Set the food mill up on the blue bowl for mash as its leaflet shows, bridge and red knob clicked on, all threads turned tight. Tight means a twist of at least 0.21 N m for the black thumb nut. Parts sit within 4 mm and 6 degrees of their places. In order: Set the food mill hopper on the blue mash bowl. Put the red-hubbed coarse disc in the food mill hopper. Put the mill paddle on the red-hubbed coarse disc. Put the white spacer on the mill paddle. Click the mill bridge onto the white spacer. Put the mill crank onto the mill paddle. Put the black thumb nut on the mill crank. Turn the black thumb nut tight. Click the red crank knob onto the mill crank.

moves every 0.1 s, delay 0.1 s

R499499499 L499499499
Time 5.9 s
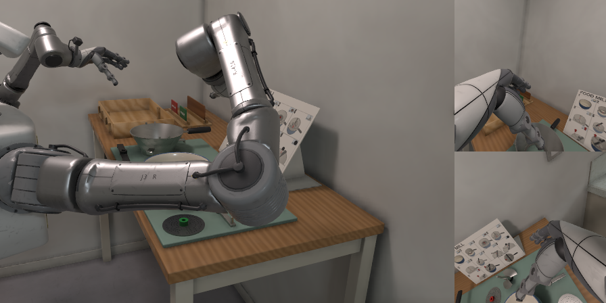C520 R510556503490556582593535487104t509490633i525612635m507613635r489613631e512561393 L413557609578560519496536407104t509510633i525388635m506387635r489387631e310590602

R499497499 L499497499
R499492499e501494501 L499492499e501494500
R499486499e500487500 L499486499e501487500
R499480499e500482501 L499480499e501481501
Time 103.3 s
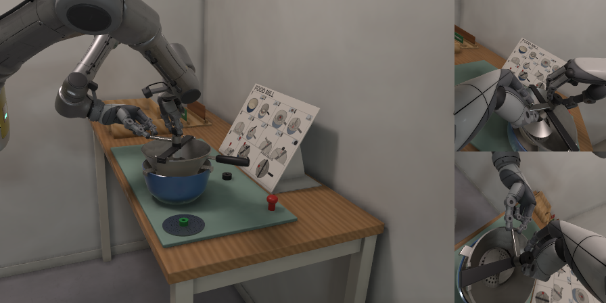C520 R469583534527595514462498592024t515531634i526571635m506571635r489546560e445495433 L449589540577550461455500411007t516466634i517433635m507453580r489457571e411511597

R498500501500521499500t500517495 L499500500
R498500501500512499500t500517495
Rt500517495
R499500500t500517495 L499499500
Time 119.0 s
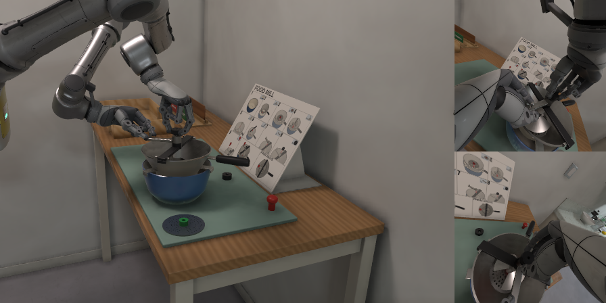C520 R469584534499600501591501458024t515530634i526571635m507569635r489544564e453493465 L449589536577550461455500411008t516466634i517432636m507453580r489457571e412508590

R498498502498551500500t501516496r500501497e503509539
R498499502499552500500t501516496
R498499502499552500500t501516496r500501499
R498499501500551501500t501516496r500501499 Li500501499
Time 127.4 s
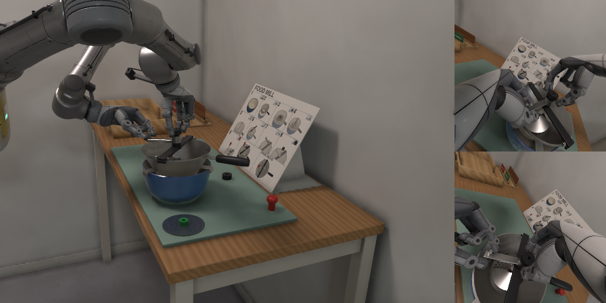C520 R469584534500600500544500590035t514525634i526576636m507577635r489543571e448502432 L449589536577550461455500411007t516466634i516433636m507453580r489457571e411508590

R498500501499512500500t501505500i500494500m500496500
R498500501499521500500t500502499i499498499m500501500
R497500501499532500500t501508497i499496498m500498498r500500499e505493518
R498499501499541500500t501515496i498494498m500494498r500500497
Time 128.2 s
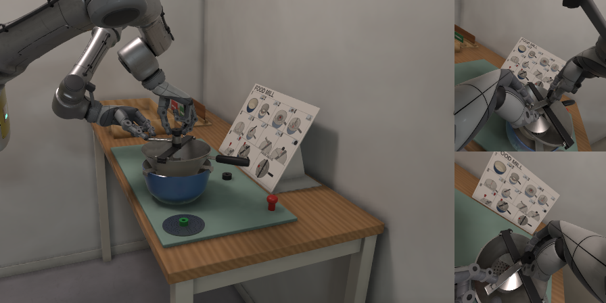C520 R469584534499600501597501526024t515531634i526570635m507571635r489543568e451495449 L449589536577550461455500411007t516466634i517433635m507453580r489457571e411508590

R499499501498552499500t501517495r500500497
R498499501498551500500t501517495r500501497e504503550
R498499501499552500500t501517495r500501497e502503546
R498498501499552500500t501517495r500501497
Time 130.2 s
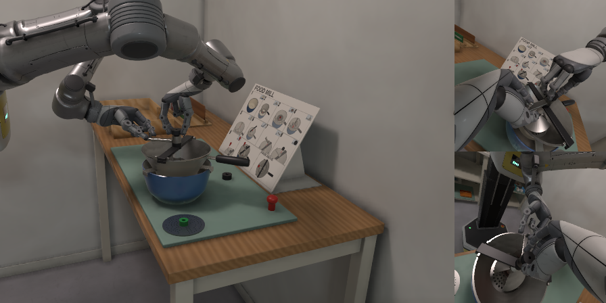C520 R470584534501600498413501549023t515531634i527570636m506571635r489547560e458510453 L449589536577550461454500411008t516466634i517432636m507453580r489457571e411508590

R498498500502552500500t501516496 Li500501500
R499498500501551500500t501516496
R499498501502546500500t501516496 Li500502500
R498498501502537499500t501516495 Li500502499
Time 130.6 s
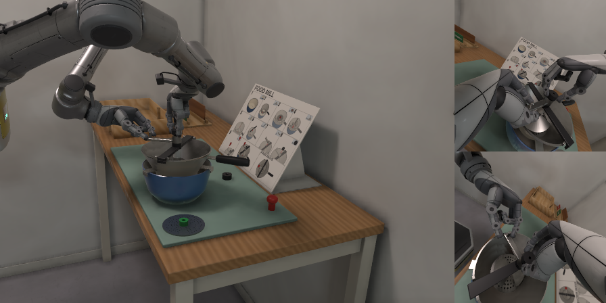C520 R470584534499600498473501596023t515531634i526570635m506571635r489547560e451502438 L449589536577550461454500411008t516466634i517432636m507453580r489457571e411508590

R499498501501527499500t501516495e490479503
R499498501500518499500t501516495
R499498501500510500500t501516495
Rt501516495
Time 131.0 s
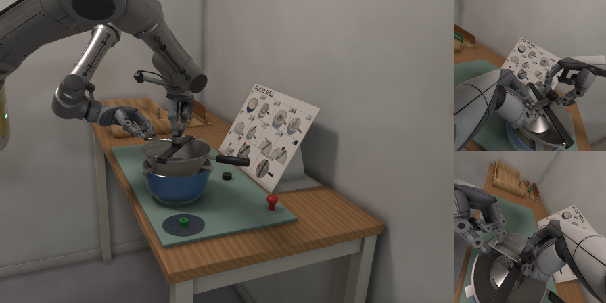C520 R470584534500600500517500599023t515531634i526570635m506571635r489547560e445491438 L449589536577550461455500411007t516466634i517434635m507453580r489457571e411508590

Rt501516495i498492498
Rt500516496
Rt500515496m500493497
Rt500507499i500496499m500497499 Li499500501
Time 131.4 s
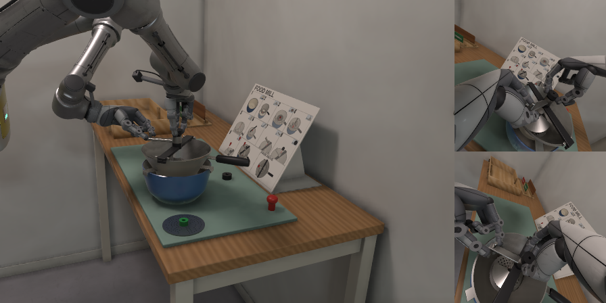C520 R470584534499600500520500598024t515531634i526570635m506571635r489547560e445490438 L449589536577550461455500411007t516466634i517434635m507453580r489457571e411508590

R498499500500499499500t500500499i501500500m500501500
R498499500500490499500t500499500i500501500 Li499499500
R498499500500479500500m500501500 Li500500499
R500499500500467500500i500501500m500501500
R500499500500455500500t500499500i500502500m500502500 Li500499500
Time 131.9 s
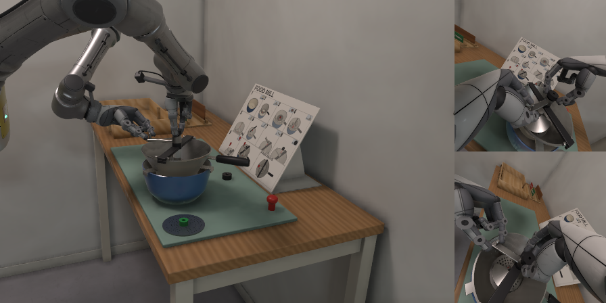C520 R469584534500600500504500600027t515528634i526571636m506572635r489547560e447496436 L449589536577550461455500411007t516466634i517434635m507453580r489457571e411508590

R499499501500449501500t499495500i500506500m500505500r500499502
R499499501500447501500i499506499r500498505
R498499502500447500500r500497507
R498500502499447500500t500499500i499501500r500498507e517512549
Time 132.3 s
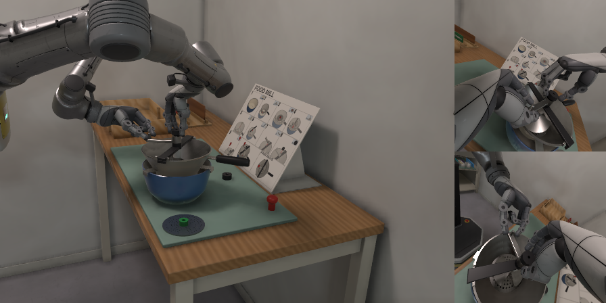C520 R470584534501600500436500577036t514525634i526577635m506577635r489546562e456510442 L449589536577550461455500411007t516466634i517433635m507453580r489457571e411508590

R498500501499447500500r500499505
R498499501499447500500r500500504
R498499501498448500500
R498499502498448500500e502499549
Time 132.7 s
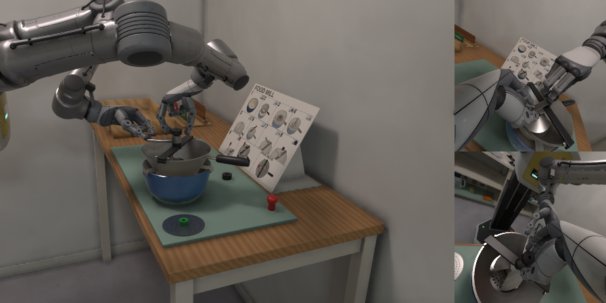C520 R470584534500600502400500507038t514524634i525578635m506578635r489543570e461514461 L449589536577550461455500411007t516466634i517433635m507453580r489457571e411508590

R498499502498447499500
R498499502498447499500
R497499501498447499500e492483533
R498499501499447499500e487471529
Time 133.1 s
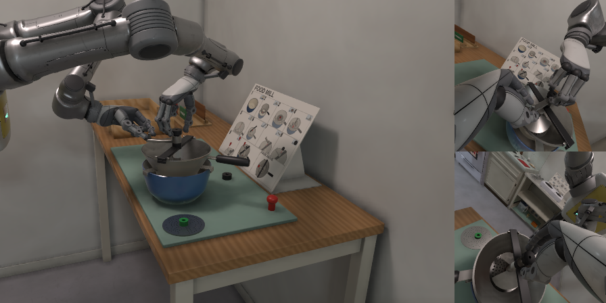C520 R470584535500600502419501442038t514524634i525578635m506578635r489544571e461513478 L449589536577550461455500411007t516466634i517433635m507453580r489457571e411508589

R498498501499447499500e485467523
R497498500499448498500
R498498500499447498500e490479502
R499498500499447499500
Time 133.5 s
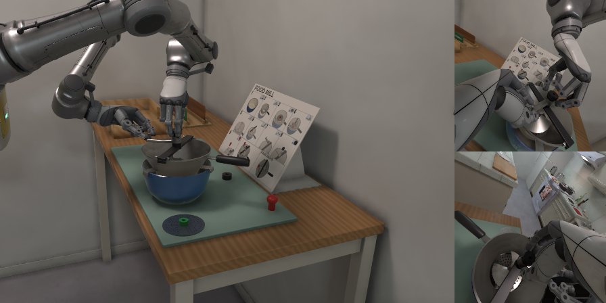C520 R470584535500600501496501400038t514524634i525578635m506578635r489544571e456500485 L449589536577550461455500411007t516466634i517433635m507453580r489457571e411508589

R498498500499447499500
R498499500500448499500
R498498500500447499500
R498498499500447500500
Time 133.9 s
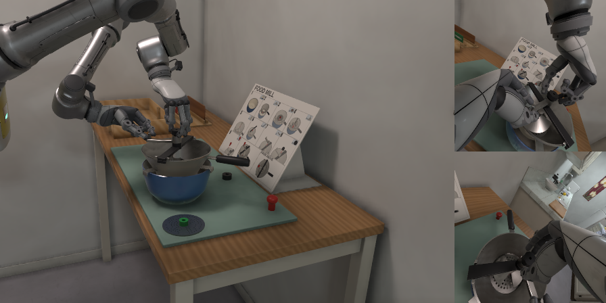C520 R470584535500600500569500427038t514524634i525578635m506578635r489544571e453493478 L449589536577550461454500411007t516466634i517433635m507453580r489457571e411508590

R498499499500448500500
R498499500501447499500
R498499500501447500500e495506446
R498499499501448500500
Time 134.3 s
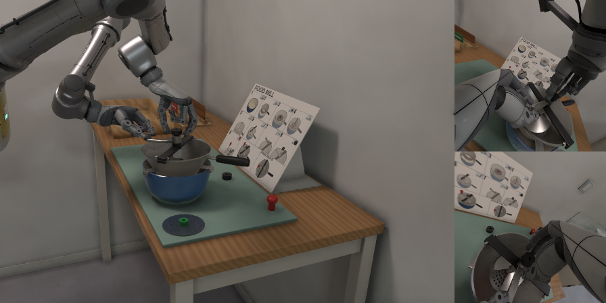C520 R470584535500600500600500499038t514524634i525578635m506578635r489544571e452492459 L449589536577550461454500411007t516466634i517433635m507453580r489457571e411508590

R498498499501455500500
R499498500501466500500
R499499501502479500500e496506482
hold
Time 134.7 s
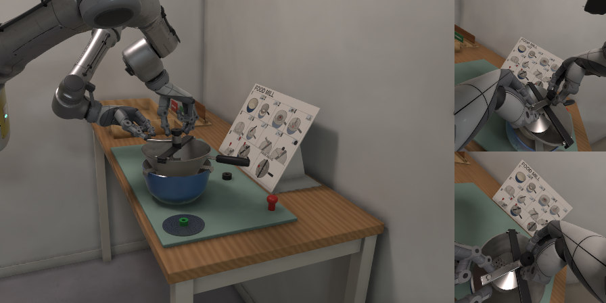C520 R469584534500600499579501561038t514524634i525578635m506578635r489544571e449496441 L449589536577550461455500411007t516466634i517433635m507453580r489457571e411508590

hold
R498499500500500500500
hold
hold
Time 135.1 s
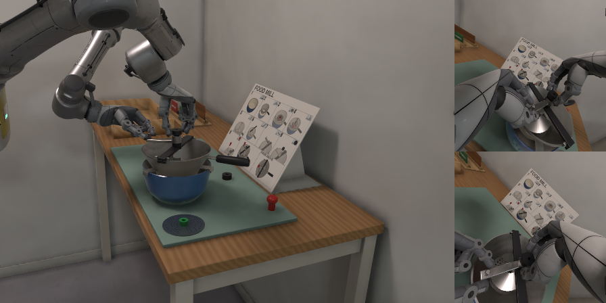C520 R470584534500600500574500567038t514524634i525578635m506578635r489544571e448496439 L449589536577550461455500411007t516466634i517433635m507453580r489457571e411508590

Rt501504500i500496500m500496500
R498499501500501500500t501507500i500492500m500493500
R498499501500502500500t502510500i500490500m500490500
R498499501500503500500t500502500i500499500m500499500
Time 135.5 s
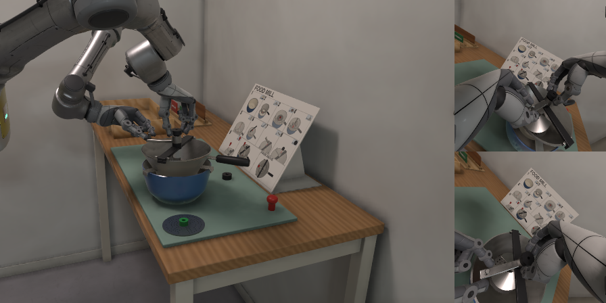C520 R470584534500600500575500566031t515527634i525574635m506574635r489544571e448496439 L449589536577550461455500411007t516466634i517433635m507453580r489457571e411508590

R498499501500509500500t500506498i500499499m500500499r500500499
R498499501500518500500t501513496i499496498m500497498r500500497
R498499502500531500500t501516496i499493498m500494498
R499499502499543500500t501513496i499492498m500494498r500500497
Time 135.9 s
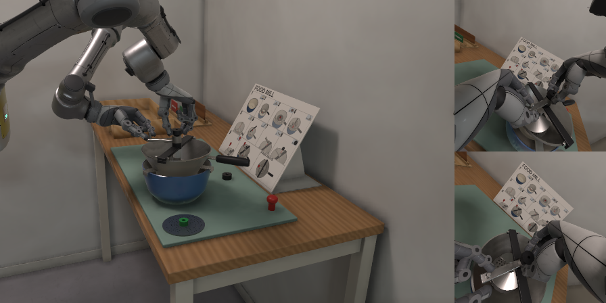C520 R469584534499600500584500554026t515530634i526573635m506572635r489544570e449495442 L449589536577550461455500411007t516466634i517433635m507453580r489457571e411508590

R499499502499550499500t501515496i499490498m500493498r500500497e508491554
R499499502499552499500t501515496r500500497
R499498502499552499500t501516496r500500497
R499499501499551500500t501516496r500501497e505504549
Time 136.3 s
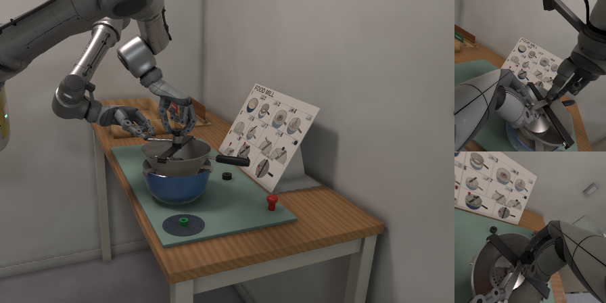C520 R469584534499600501599501486024t515530634i526571635m506570635r489544566e452492462 L449589536577550461455500411008t516466634i517433635m507453580r489457571e411508590

R499499501499551500500t501517496m500495498r500501497 Li500501500
R499499501498552500500t501517495i499492498r500501497
R499499501498552500500t501517495
R500499501499551500500t501517495r500501498
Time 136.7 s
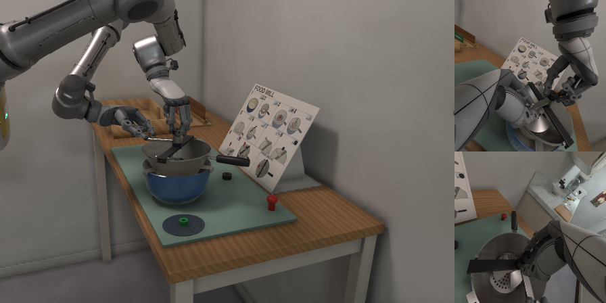C520 R469584535500600501561501420024t515530634i526571635m507570635r489545562e454495479 L449589536577550461455500411008t516466634i517433635m507453580r489457571e412508589

R500499500500551500500t501516496e506518514
R499499500500552500500t501516496m500494498r500502499
R499499500500552500500t501516496 Li499501500
R500499499500551500500t501516495
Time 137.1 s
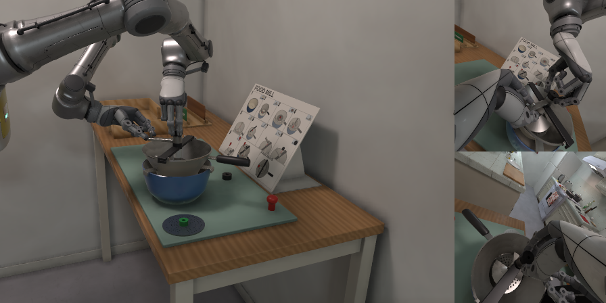C520 R470584535500600500487500401024t515531634i526571636m507570635r489546560e456502485 L449589536577550461455500411007t516466634i517433635m507453580r489457571e411508589

R500499499500545501500t501516495i498491497
R499499499500536501500t501516495e504509489
R499499499500527500500t501515495
R499499499500519500500t501516496
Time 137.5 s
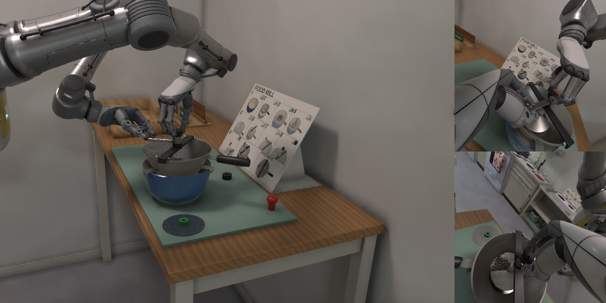C520 R470584535500600500429500430024t515531634i526571635m507570635r489547560e459508481 L449589536577550461455500411007t516466634i516433636m507453580r489457571e411508589

R499499500501511500500t501516496
Rt501516496
Rt501516496
R498498500t501516496
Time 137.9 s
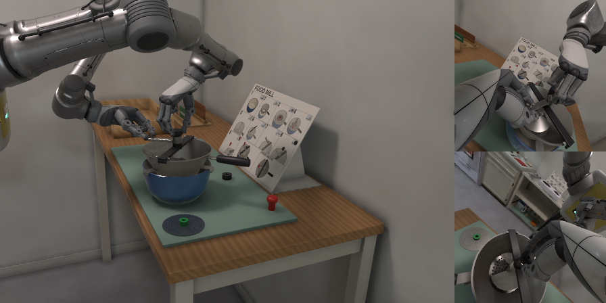C520 R470584535500600500417500444024t515531634i526572635m507570635r489547560e460509478 L449589536577550461455500411007t516466634i516433636m507453580r489457571e411508589

Rt501517495
R498500500t503527491i498486496m500489496 L499499505
R498502500500501500500t503532487i497483494m499487494 L501499512
R498502500500502500500t504533487i497482494m499485494 L502499514
R499502500499503500500t504533487 L502499512i500499500
